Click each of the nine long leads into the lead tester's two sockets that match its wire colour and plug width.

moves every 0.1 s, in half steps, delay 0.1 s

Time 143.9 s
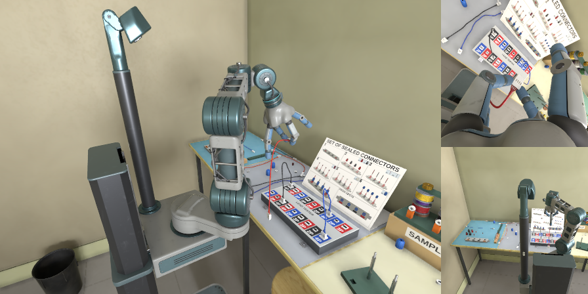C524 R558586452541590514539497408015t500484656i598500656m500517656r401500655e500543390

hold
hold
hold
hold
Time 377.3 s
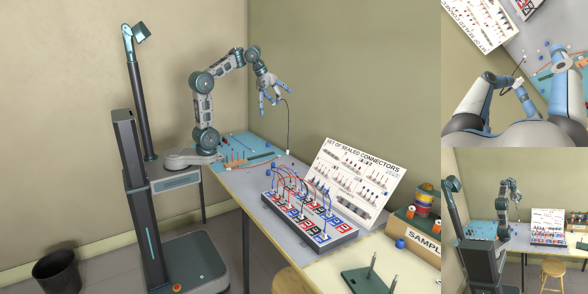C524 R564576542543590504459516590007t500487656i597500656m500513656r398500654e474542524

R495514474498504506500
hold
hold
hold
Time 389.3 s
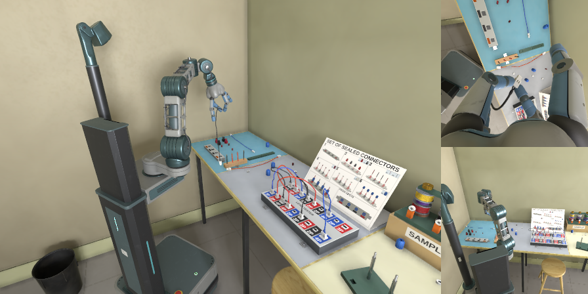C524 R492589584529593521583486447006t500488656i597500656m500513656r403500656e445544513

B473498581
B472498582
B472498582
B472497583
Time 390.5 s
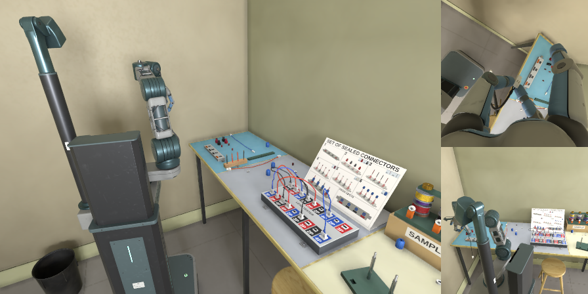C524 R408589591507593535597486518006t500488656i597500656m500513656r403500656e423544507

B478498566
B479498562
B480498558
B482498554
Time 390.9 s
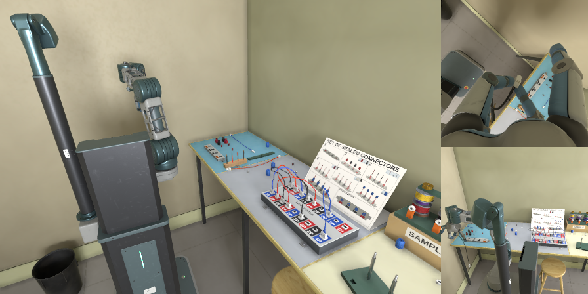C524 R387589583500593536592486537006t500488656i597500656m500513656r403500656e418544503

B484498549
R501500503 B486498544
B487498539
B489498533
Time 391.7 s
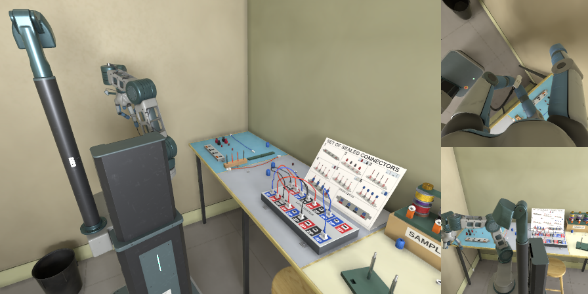C524 R368589569492593535582486555006t500488656i597500656m500513656r403500656e414544498

hold
B498499499
B494499491
B489499480
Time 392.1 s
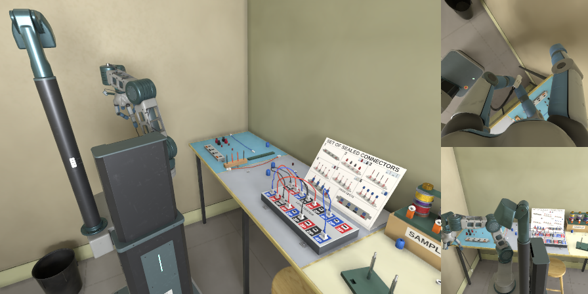C524 R368589568492593535582486555006t500488656i597500656m500513656r403500656e415544497

R503498499 B485499467
B481500457
R502500501 B477500447
B473501438
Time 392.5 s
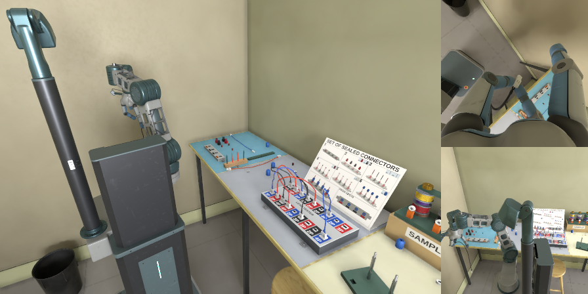C524 R384589564495593535587486547006t500488656i597500656m500513656r403500656e424544489

B470502429
R503498499 B467502423
B464503420
B462503415
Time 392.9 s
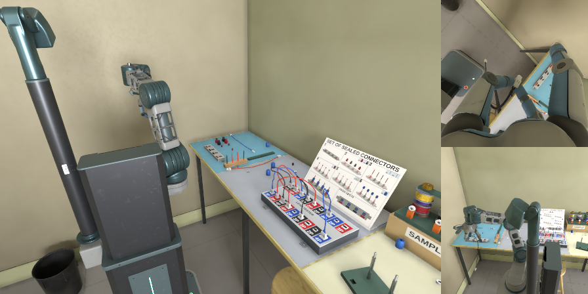C524 R414589553502593536595486529006t500488656i597500656m500513656r403500656e438544471

B460504412
B458505412
B457505412
B458505414
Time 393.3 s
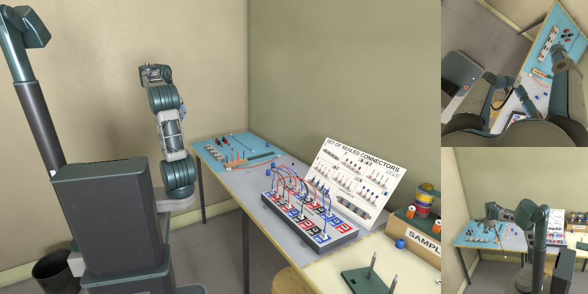C524 R448588531511593534599486505006t500488656i597500656m500513656r403500656e450544446

B458505416
B459505419
B460505423
B462505427
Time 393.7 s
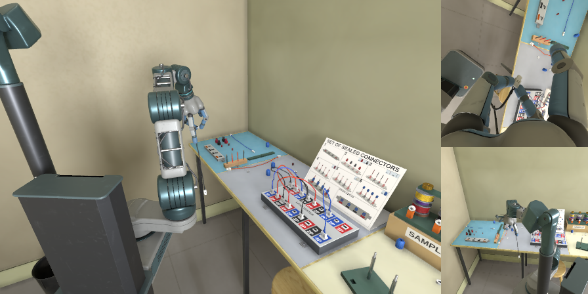C524 R475588501519593530597487480006t500488656i597500656m500513656r403500656e456544418

B464504434
B467504441
B470503446
B473503452
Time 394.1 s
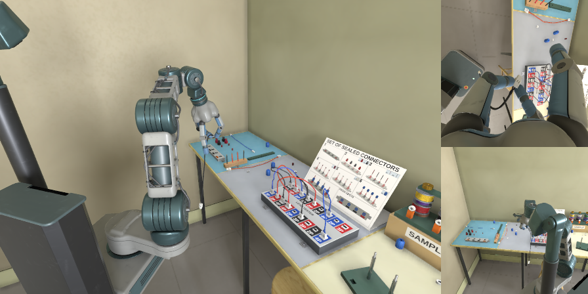C524 R491588473525593526591487461006t500488656i597500656m500513656r403500656e455544395

R499500502 B477503460
B481502467
R499502504 B486502475
B490502482
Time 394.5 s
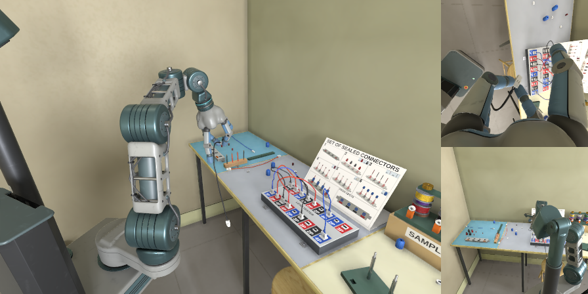C524 R496588455528593523586487451006t500488656i597500656m500513656r403500656e453544382

B494502489
R499500502 B500502493
B510502485
R501502503 B522501467
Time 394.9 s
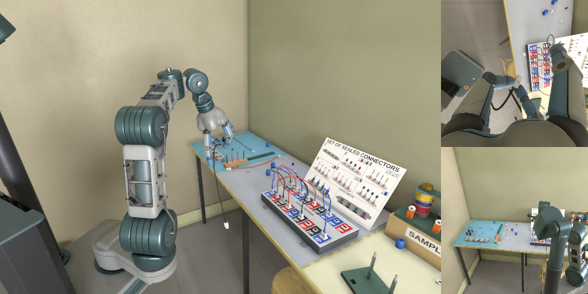C524 R497588454528593523585486449006t500488656i597500656m500513656r403500656e453544382

B532500443
R504502500 B540498427
R503500497 B544497421
B545497421
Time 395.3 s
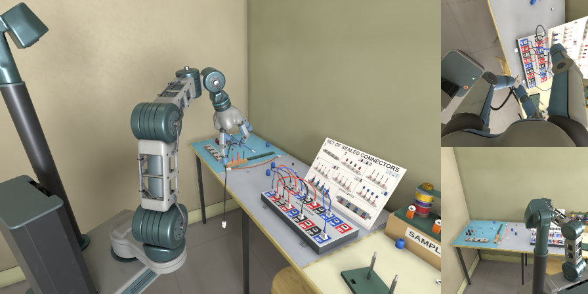C524 R518589452532593517576486436006t500488656i597500656m500513656r403500656e462544388

B543497427
B537497438
B527498453
R498498499 B514498472
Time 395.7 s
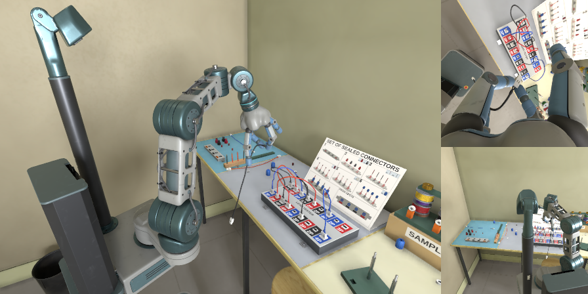C524 R539589446534593512564486424006t500488656i597500656m500513656r403500656e472544391

hold
R496498500 B501499498
B502499500
B504499498
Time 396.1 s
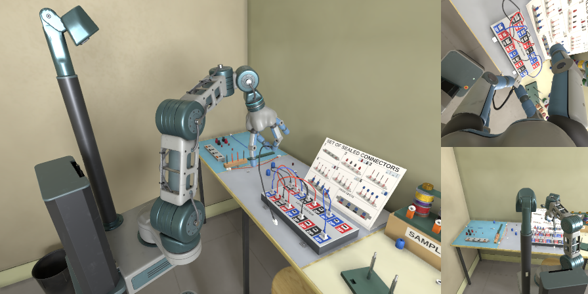C524 R540588444534593511562486423006t500488656i597500656m500513656r403500656e473544391

B505499495
B505499493
B505499491
B507499490
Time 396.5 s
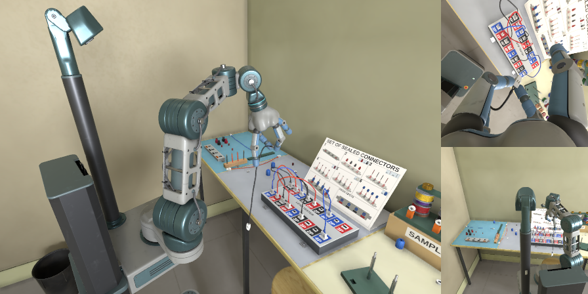C524 R543589443534593510561486422006t500488656i597500656m500513656r403500656e475544392

B508499489
B508499489
B508499488
B509499487
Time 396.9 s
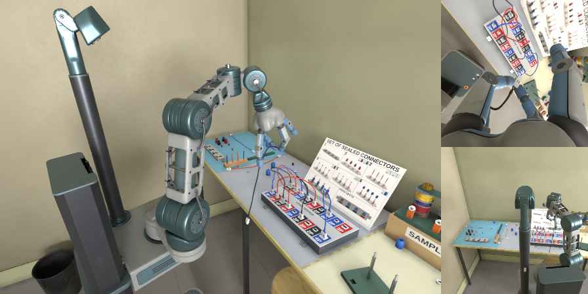C524 R547589441535593509558486419006t500488656i597500656m500513656r403500656e477544392

B510499486
B510499486
B510499486
B511499486
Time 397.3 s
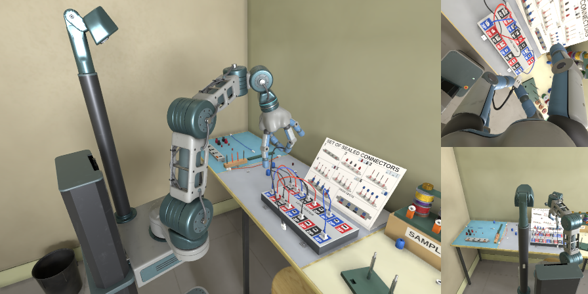C524 R552589438535593507554486417006t500488656i597500656m500513656r403500656e480544393

B511499486
B511499486
B510499486
B510499486
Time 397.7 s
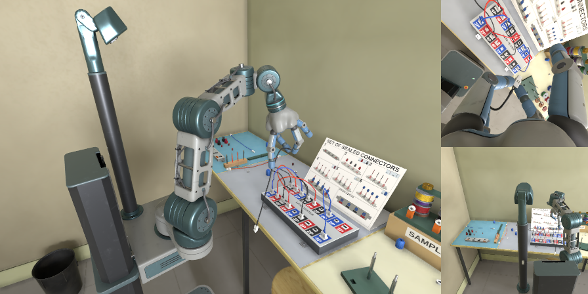C524 R557589436535593506550486414006t500488656i597500656m500513656r403500656e483544394

B509499487
B509499488
B509499488
B508499489
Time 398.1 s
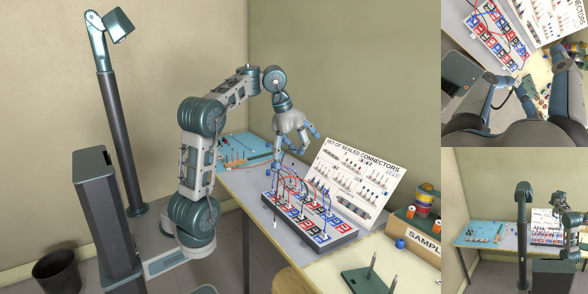C524 R562588433536593504546486413006t500488656i597500656m500513656r403500656e486544394

B507499490
B507499491
B506499492
B505499493
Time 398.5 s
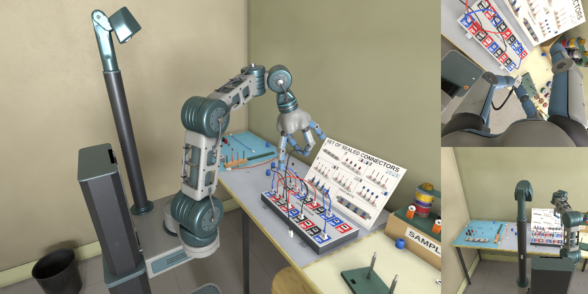C524 R565589431536593503544486411006t500488656i597500656m500513656r403500656e488544394

B504499494
B503499495
hold
B501499498
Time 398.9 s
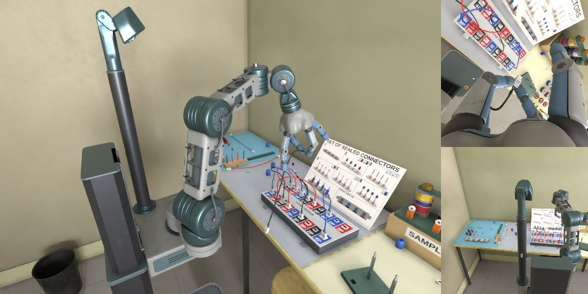C524 R567589430536593503543486411006t500488656i597500656m500513656r403500656e489544394

hold
B501499498
B502499497
B503499495
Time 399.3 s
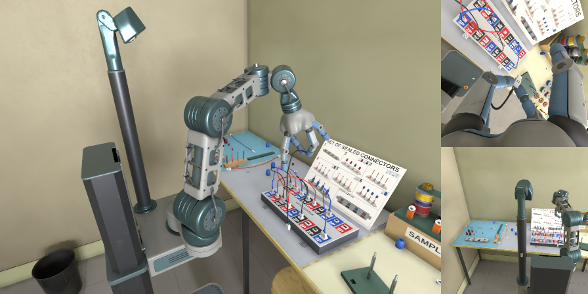C524 R567588430536593503542486410006t500488656i597500656m500513656r403500656e490544394

B503499495
B504499495
B504499494
B505499494
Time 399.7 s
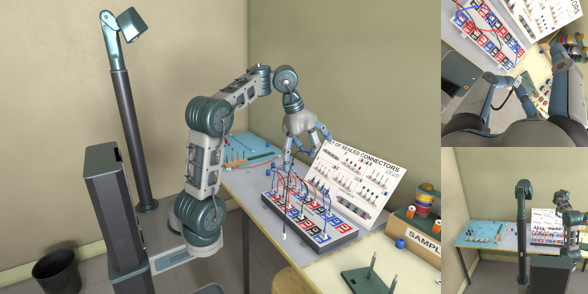C524 R569589428536593502541486410006t500488656i597500656m500513656r403500656e491544394

B505499494
B505499494
B504499495
B504499495
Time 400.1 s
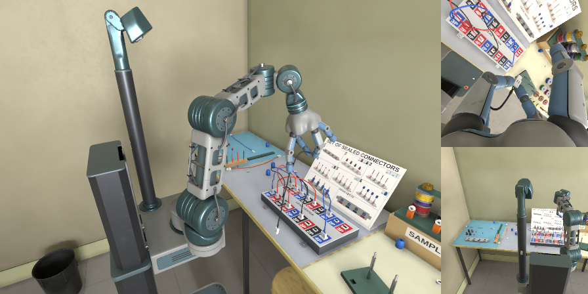C524 R571589427536593501539486409006t500488656i597500656m500513656r403500656e492544394

B503499495
B502499496
hold
B501499498
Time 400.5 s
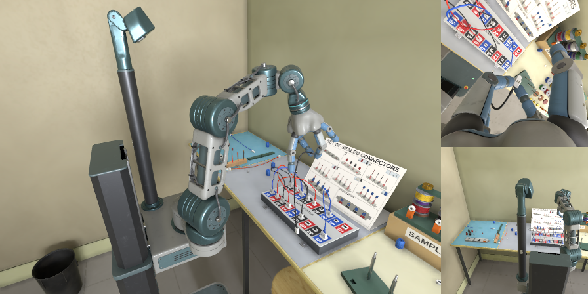C524 R572589426536593501538486408006t500488656i597500656m500513656r403500656e493544394

hold
hold
hold
B500500500
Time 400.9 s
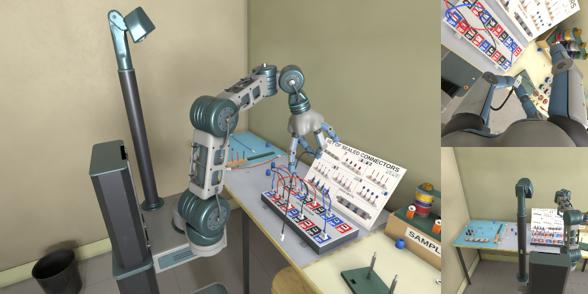C524 R572589426536593501538486408006t500488656i597500656m500513656r403500656e493544394

hold
hold
hold
hold
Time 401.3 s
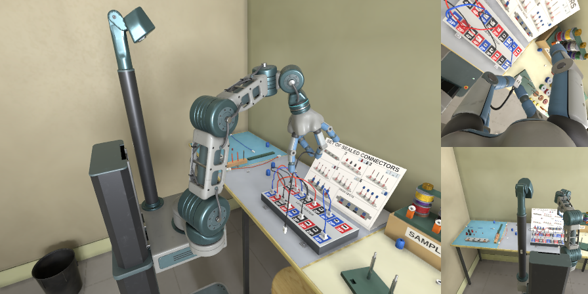C524 R572589426536593501538486408006t500488656i597500656m500513656r403500656e493544394

hold
hold
hold
hold
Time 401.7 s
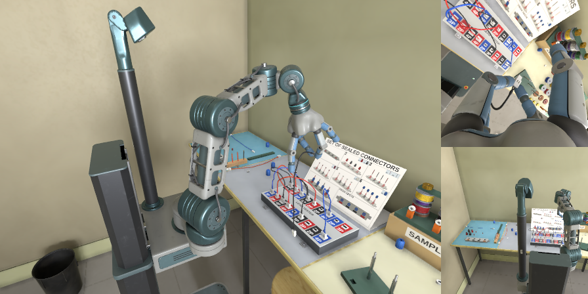C524 R572589426536593501538486408006t500488656i597500656m500513656r403500656e493544394

hold
hold
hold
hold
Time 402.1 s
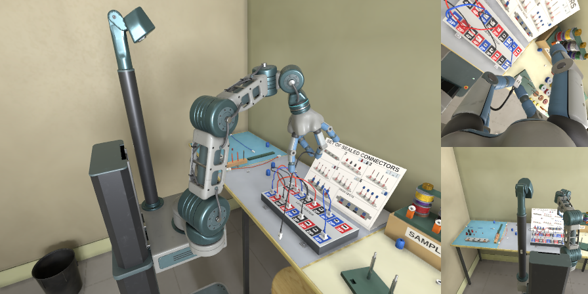C524 R572589426536593501538486408006t500488656i597500656m500513656r403500656e493544394

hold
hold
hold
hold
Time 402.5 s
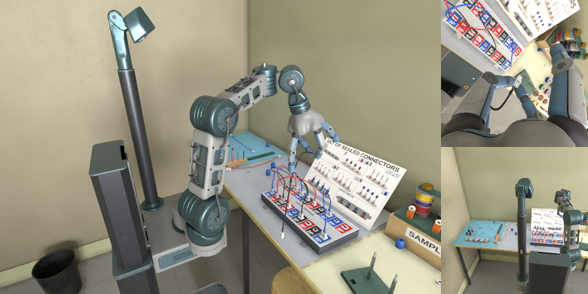C524 R572589426536593501538486408006t500488656i597500656m500513656r403500656e493544394

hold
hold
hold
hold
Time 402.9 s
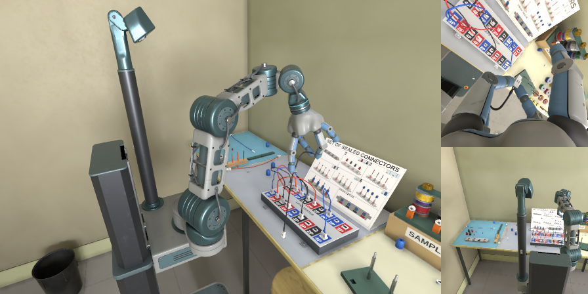C524 R572589426536593501538486408006t500488656i597500656m500513656r403500656e493544394

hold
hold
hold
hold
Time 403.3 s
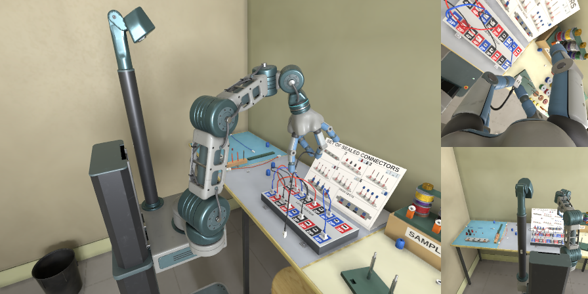C524 R572589426536593501538486408006t500488656i597500656m500513656r403500656e493544394

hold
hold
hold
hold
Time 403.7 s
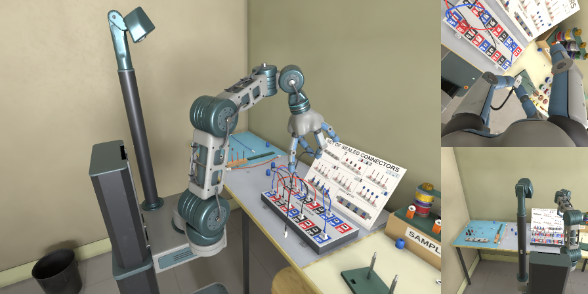C524 R572589426536593501538486408006t500488656i597500656m500513656r403500656e493544394

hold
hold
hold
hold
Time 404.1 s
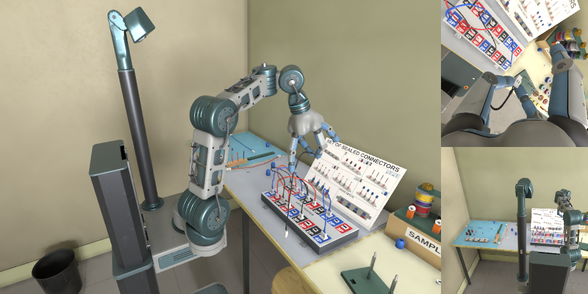C524 R572589426536593501538486408006t500488656i597500656m500513656r403500656e493544394

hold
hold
R499504513501500503500
R501510526502500505500t500517490m500474483
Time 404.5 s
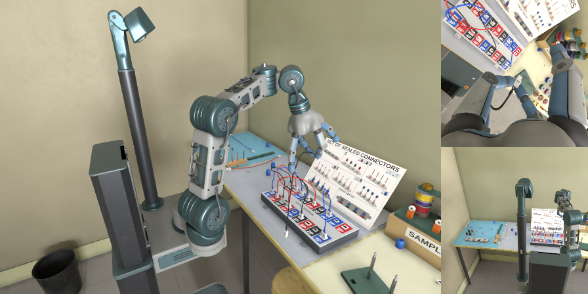C524 R572589427535594501538487408006t500488656i597500656m500513656r403500656e494544395

R504518546503500508500t500514492m500479487
R504526562505498510500t500511494m500482490
R505546570502498518500t500510495m500485491
R508570569500500528500t500508496m500486493
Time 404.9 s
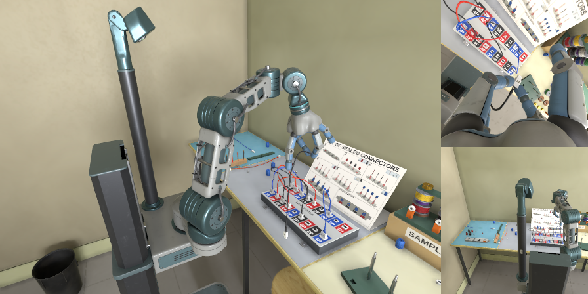C524 R573595438527596503539492408007t500487657i597500656m500513657r403500656e500546401

R519590552499500530500t500507496m500488493
R530598533499498525500t500507497m500489494
R544594525503498516500t500507497
R561590530t500506497m500490495
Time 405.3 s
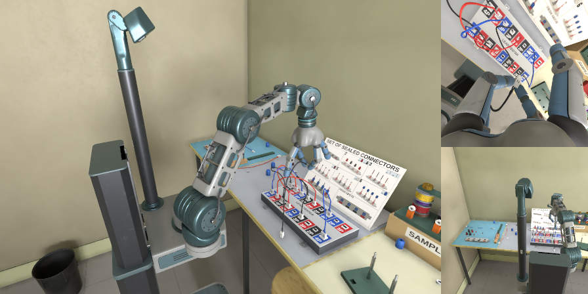C524 R578615448509600502541498409008t500487657i597500656m500513657r403500656e513560411

R575580533503500503500
R585570535500500506500m500491495
R591562537495500513500t500506497
R588558540493500519500m500491496
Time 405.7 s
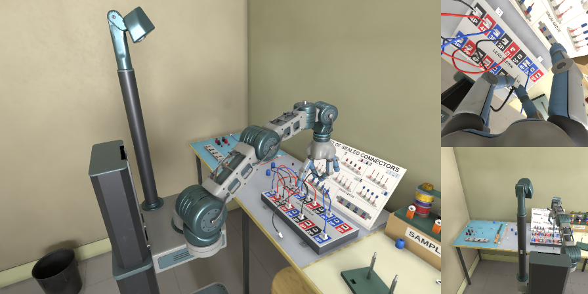C524 R595630454502600501540500409008t500487657i597500656m500514657r403500656e532575419

R570570535490500520500
R550590526490500522500
R527600513490500522500
R508602501490500522500
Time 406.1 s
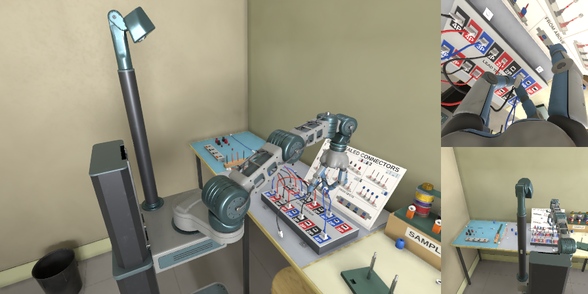C524 R606648460485599494540500409008t500487657i597500656m500514657r403500656e552586431

R488584493488500525500
R475560488487500529500
R476538489488500525500
R482520491492500516500
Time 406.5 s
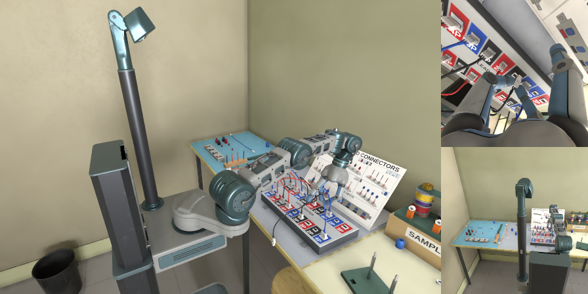C524 R602662458466593485540500409008t500487657i597500656m500514657r403500656e560593437

R489508496497500507500
hold
hold
hold
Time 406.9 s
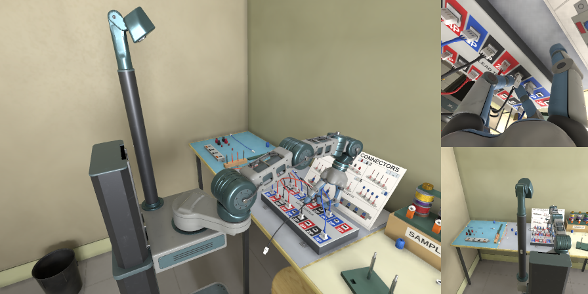C524 R600663457463592484540500409008t500487657i597500656m500514657r403500656e560593438

hold
hold
hold
hold
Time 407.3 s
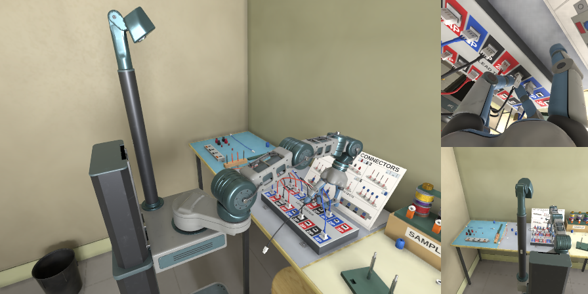C524 R600663457463592484540500409008t500487657i597500656m500514657r403500656e560593438

hold
hold
hold
R497502497496498499500e499470504
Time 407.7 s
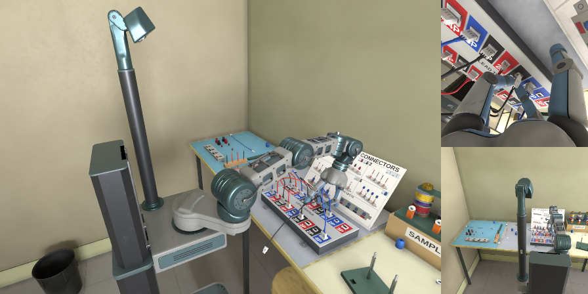C524 R600663457463592484540500409008t500487657i597500656m500514657r403500656e560593438

R491504495494498498500e497452507
R489504496495498496500e493448512
R489506496495498496500e490452515
R493508497e492472510
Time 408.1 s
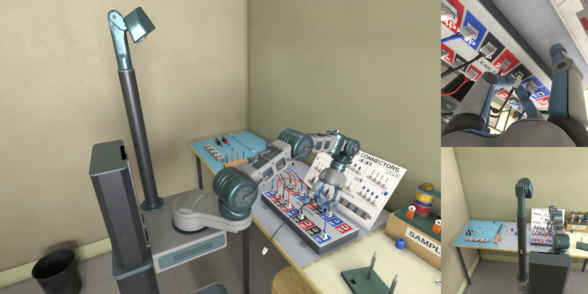C524 R599663456465592480542496409008t500487657i597500656m500514657r403500656e559583440

R494510498e497490503
R496514499
R498516499
R503514499500500500500
